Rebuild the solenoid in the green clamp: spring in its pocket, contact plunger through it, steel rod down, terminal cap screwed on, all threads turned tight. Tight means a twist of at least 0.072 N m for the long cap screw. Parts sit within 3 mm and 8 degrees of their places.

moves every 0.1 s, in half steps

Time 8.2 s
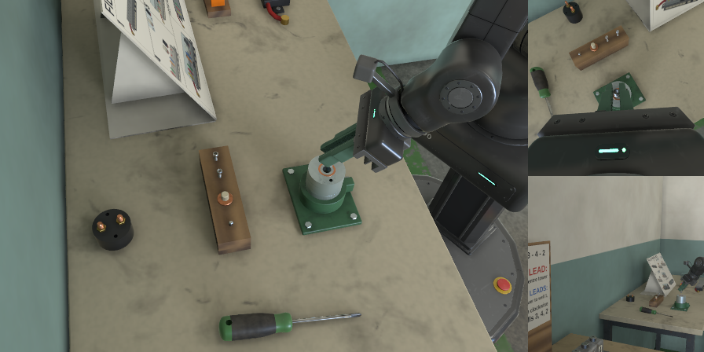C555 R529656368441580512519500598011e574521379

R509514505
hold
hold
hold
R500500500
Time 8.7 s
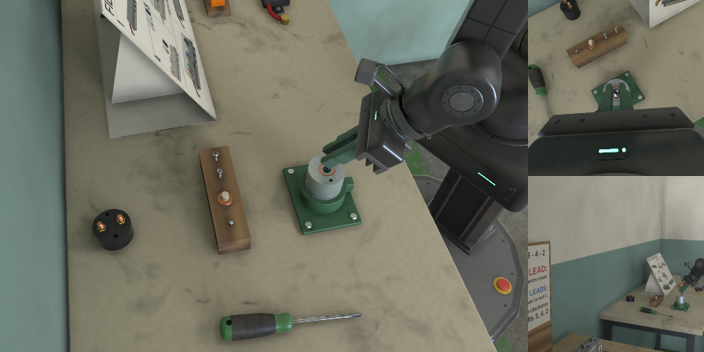C555 R530657369441580512519500598011e572522378

R500504500
R498506501
R497508500
R497508500
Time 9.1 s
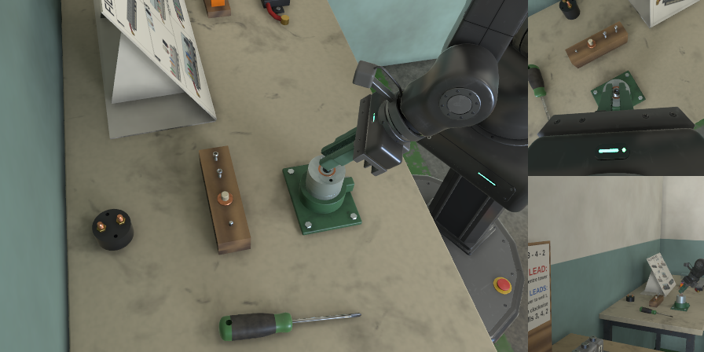C555 R529659369441580512519500598011e570523377

R498506501
R498504501
R498504501
R496502501
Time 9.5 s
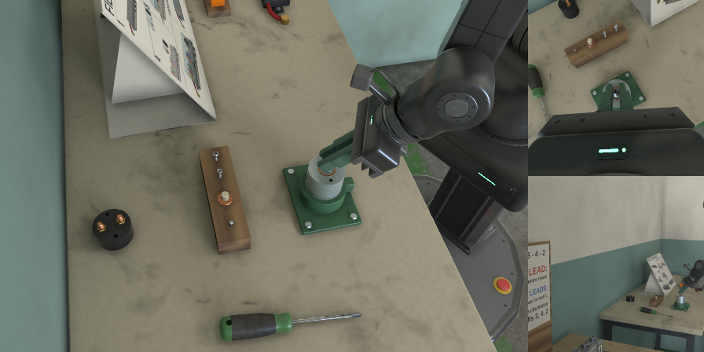C555 R529660369441580512519500598011e568524377

R500500500
hold
hold
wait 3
R498500501
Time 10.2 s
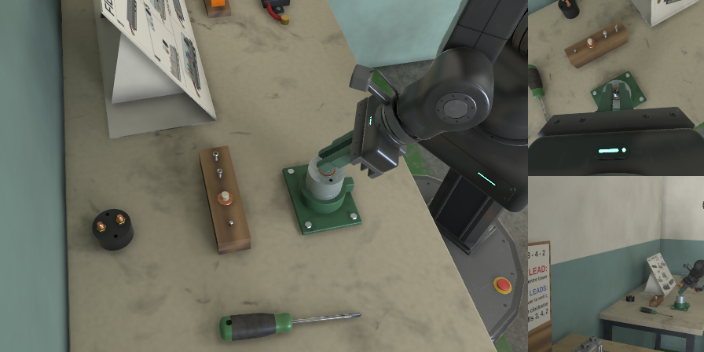C555 R529660369441580512519500598011e568524377

R497500502
hold
R498500501501500504500
R498502501503500513500
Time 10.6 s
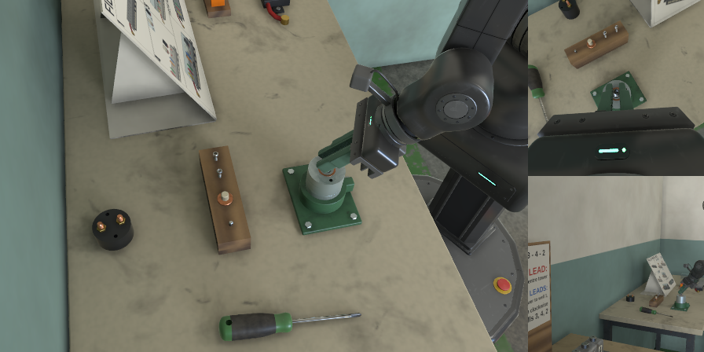C555 R529660369439578512519500598011e567524377

R500502500505502519500
R503502500505502519500
R503504500505500519500
R503506500503500518500
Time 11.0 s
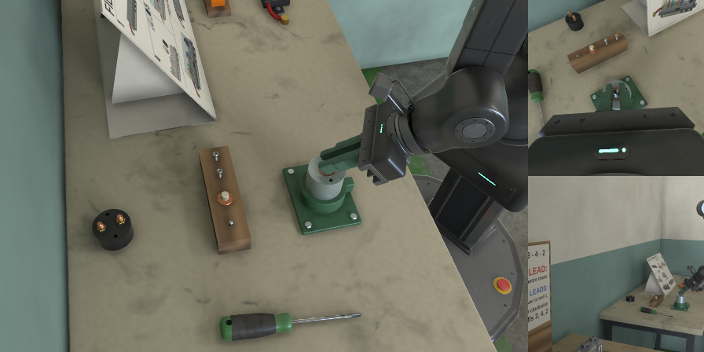C555 R529661369429569515520499598011e562529368

R501508502501500512500
R500506500
hold
hold
R500500500501500502510
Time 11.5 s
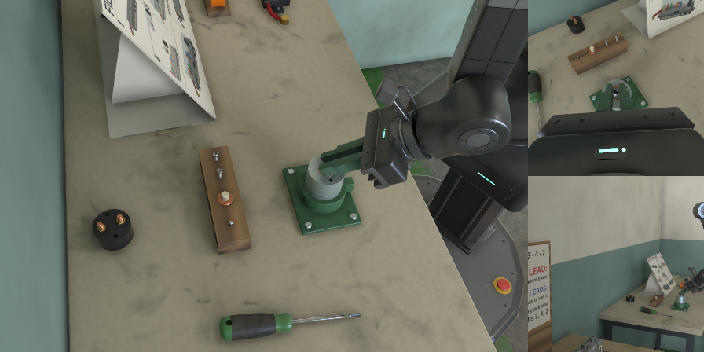C555 R529662369427566515520500598011e559533364

R500500500501500502509
hold
hold
hold
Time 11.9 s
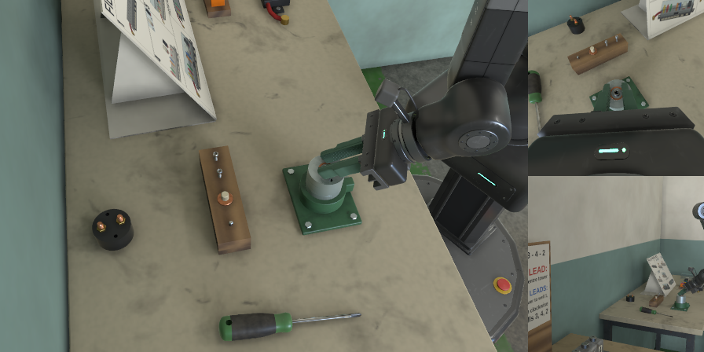C555 R529662369426566515520499598020e559533363

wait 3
R501486502
R496474501500500500508
R471474492499498498500
R443484481
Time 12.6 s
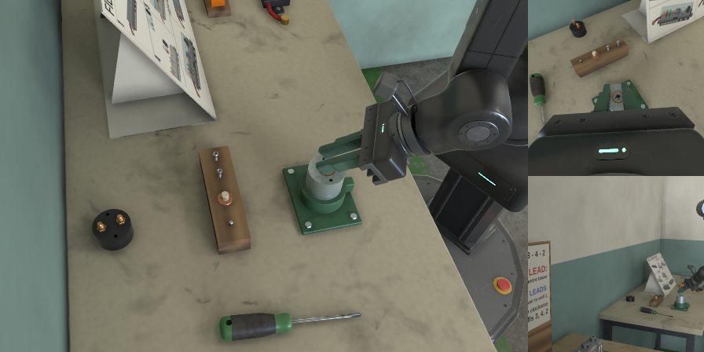C555 R526658368426566515519499598020e563529368

R422494474
R414502470499498498500
R416508473
R423510479499498498500
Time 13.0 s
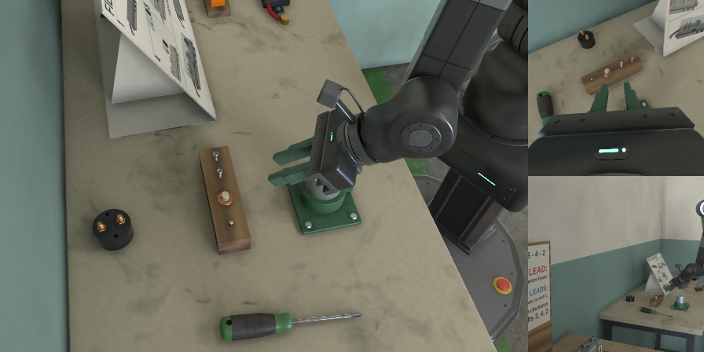C555 R510658363427567514518500598028e559530371

R437514483
R453516488499498498500
R471516495
R483510498
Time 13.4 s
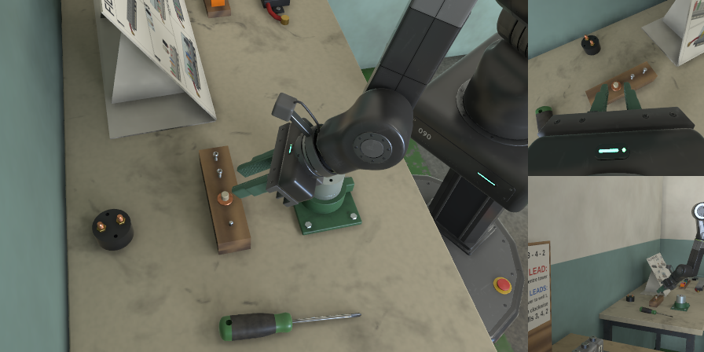C555 R497662360428568513517500598028e553534372

R493506500
hold
hold
R503498500
R500500500
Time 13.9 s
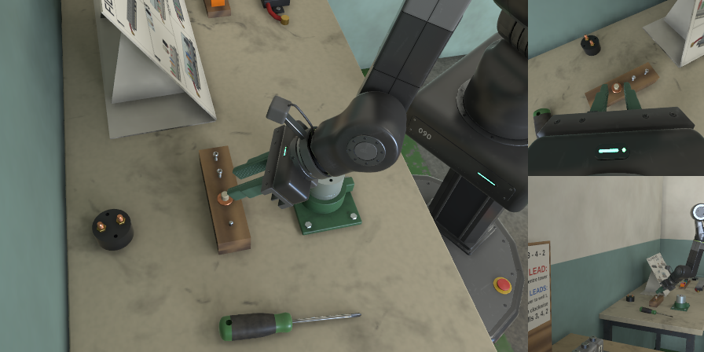C555 R496663360428568513517500599028e551535372

R494510502
R488522504
R482528503
R481528502
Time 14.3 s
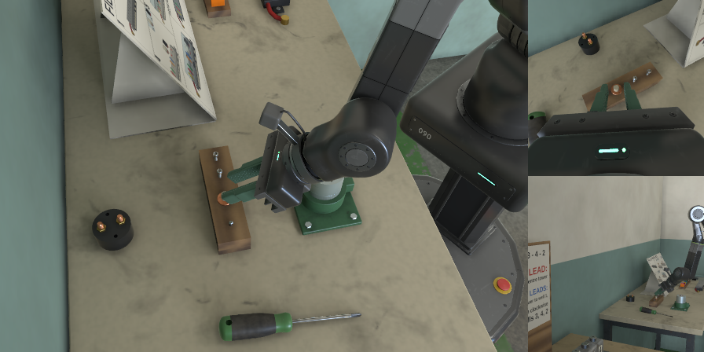C555 R493667360428568513517500599028e547539371

R485524504
R490518503
R496508501
hold
